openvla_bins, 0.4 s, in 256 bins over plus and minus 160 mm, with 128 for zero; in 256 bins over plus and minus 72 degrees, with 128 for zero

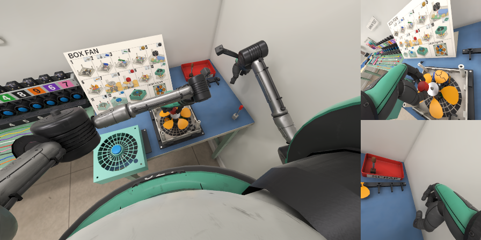R 243 -193 640, -1 49 87, 38 -80 46, 18, tips 17 24 106, 17 70 108, 6 44 74, -10 40 66, -21 39 59. L -30 -45 592, 1 50 87, 89 40 -24, 24, tips 15 -27 124, 24 -66 126, 6 -66 125, -10 -43 55, -22 -42 51. Base. Head -15 59. Camera 1421, 0 -50 -86

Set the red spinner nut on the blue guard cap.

128 128 128 128 128 128 48 128 128 128 128 128 128 128 128 128 128 128 128 128 128 128 72 161 104 129 153 171 23 127 133 130 128 126 129 128 126 129 128 128 128 128 128 128 128 128 128 128 128
